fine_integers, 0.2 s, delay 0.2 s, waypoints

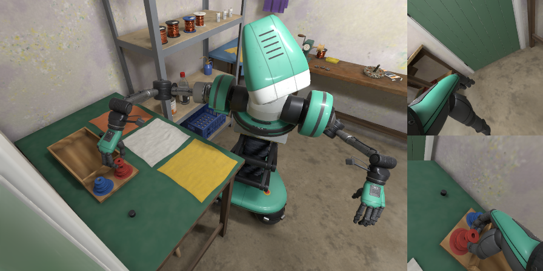R 581 -478 866, 0 -1 -100, 100 -9 0, 25, tips 14 26 124, 24 67 126, 6 65 125, -10 42 56, -22 42 51. L 311 459 685, 0 0 -100, -100 0 0, 96, tips 15 12 123, 21 -106 124, 4 -106 125, -13 -107 122, -28 -104 102. Base. Camera 930 43 1488, -67 -29 -68, -38 92 -1
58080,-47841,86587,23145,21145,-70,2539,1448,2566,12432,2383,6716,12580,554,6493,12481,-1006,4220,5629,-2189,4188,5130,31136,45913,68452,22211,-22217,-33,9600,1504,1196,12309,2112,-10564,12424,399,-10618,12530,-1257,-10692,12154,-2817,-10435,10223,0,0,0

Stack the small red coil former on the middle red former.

58080,-47841,85787,23203,21098,36,1181,1693,4866,11750,2182,5415,12268,546,5591,12142,-1052,4161,5687,-2117,4092,5184,31091,45874,68502,22215,-22213,0,9600,1504,1196,12309,2112,-10563,12425,399,-10617,12531,-1257,-10692,12153,-2817,-10435,10223,-7,0,4
